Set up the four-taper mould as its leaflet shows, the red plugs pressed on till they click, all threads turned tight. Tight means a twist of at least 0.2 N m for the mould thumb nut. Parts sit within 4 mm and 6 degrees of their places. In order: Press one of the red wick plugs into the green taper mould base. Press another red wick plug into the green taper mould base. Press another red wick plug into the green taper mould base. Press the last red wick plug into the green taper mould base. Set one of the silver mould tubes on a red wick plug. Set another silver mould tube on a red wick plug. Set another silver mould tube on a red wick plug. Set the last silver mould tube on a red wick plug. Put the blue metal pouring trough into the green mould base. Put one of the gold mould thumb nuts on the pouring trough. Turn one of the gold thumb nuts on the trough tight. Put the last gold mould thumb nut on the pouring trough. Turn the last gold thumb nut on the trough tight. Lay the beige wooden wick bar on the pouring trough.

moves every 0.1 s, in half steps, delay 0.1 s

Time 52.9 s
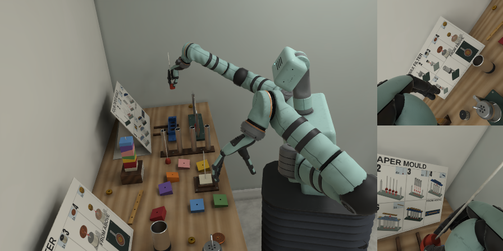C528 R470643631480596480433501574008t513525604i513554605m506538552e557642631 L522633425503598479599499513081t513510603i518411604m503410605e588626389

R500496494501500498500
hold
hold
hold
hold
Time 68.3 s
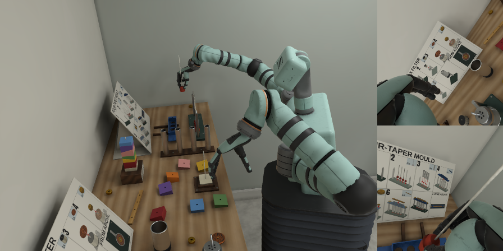C528 R482648633484596478422501562007t513525604i514552605m505537553e574634640 L520633427503598479599499510081t513510603i518411604m503410605e586626390

R540506608501484498500
R538524601501484498500
R535544588500486500500
R526566567500490500500
R518582544503494500500
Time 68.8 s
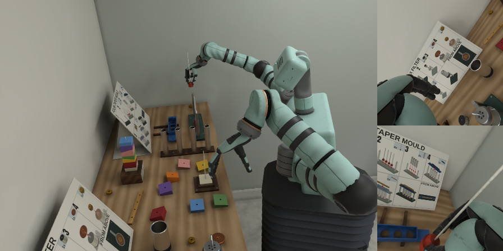C528 R491656660488596475413502550007t514525604i514552605m505537553e584639644 L520633427503598479599499510081t513510603i518411604m503410605e586626390

R510588522e521528510
R505592507500498500500e515528507
R503592500
R501592498
R503592497
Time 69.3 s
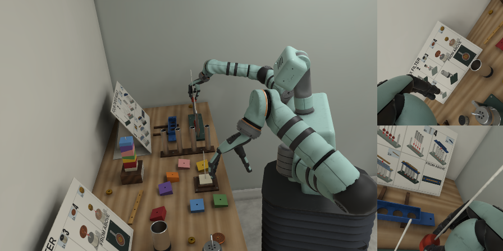C528 R493682665489596475412502548007t514525604i514552605m505537553e589647647 L520633427503598479599499510081t513510603i518411604m503410605e586625390

R503590497
R503578500
R503562500
R501534498
hold
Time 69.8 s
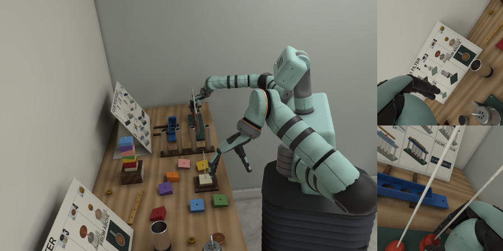C528 R493703665489596475412502548007t514525604i514552605m505537553e590657647 L520633427503598479599499510081t513510603i518411604m503410605e586625390

hold
hold
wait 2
R501496496
hold
hold
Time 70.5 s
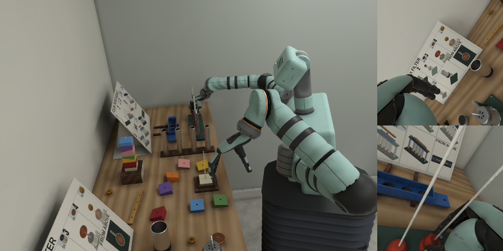C528 R493704664489596475412502548007t514525604i514552605m505537553e590657647 L520633427503598479599499510081t513510603i518411604m503410605e586625390

hold
R503504500502500501500
R503516500503500503500
R503518500
R501512498
R501508498
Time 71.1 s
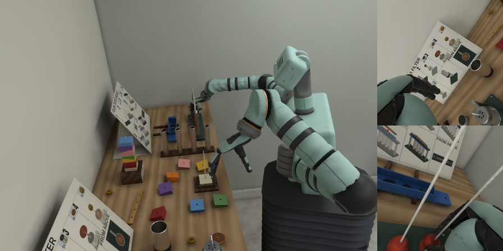C528 R493707664487596476412500548007t514525604i514552605m505537553e591659647 L520633427503598479599499510081t513510603i518411604m503410605e586625390

R503506500
R503508500
R501508498
R501508498
R501512498
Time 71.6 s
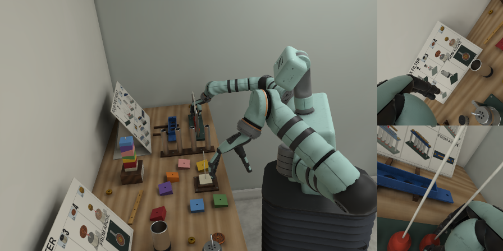C528 R493709664487596476412500548007t514525604i514552605m505537553e591660647 L520633427503598479599499510081t513510603i518411604m503410605e586625390

R501516498
R501518498
R503520500
hold
R501520498
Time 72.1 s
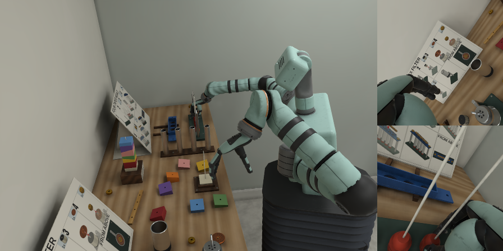C528 R493709664486596476412499548007t514526604i514552605m505537553e590661647 L521633426503598479599499510081t513510603i518411604m503410605e585625389

R501520498
R501522498500500497500
hold
hold
hold
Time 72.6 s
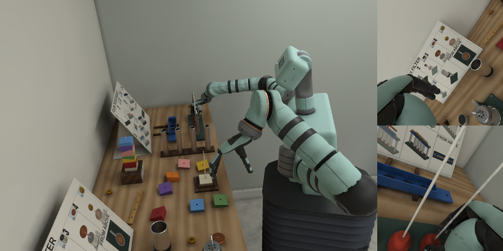C528 R493710664486596477412499548007t514525604i514552605m505537553e590661647 L521633426503598479599499510081t513510603i518411604m503410605e585625389

R500500500498500499500t500513496i501487496
R501498498500500497500t500501500i500499500
Rt500499500i500501500
R504496498t501499500i501502500
R504478498t500499500i500503500
R501454498t500498500i500502500
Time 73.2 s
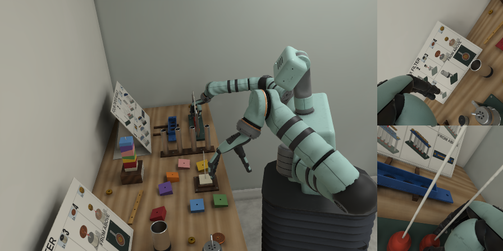C528 R493709664487596477412500548010t514523605i514554605m505537553e591660647 L520633427503598479599499510081t513510603i518411604m503410605e585625390

R501432498t500493500i500507500m500499503
R503420497t499494500i499506500m500499506
R501414498m500499506
R501414498i499502500m500500505
R503412500m500500503
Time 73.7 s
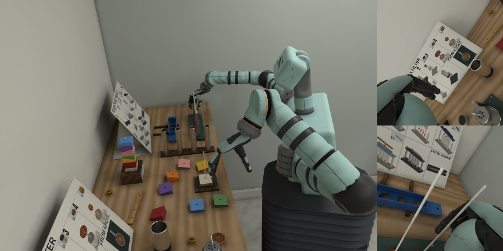C528 R493692664487596477412500548019t513517605i513561605m505536559e591653647 L520633427503598479599499510081t513510603i518411604m503410605e586625390

R501412498m500500502
R501414498
R501416498
R503428500
R501444498
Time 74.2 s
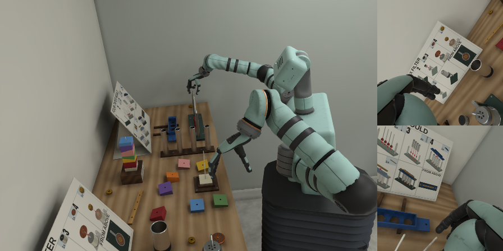C528 R493669664487596477412500548020t513516605i513562605m505536562e589645646 L520633427503598479599499510081t513510603i518411604m503410605e586625390

R501466498
hold
hold
hold
hold
hold
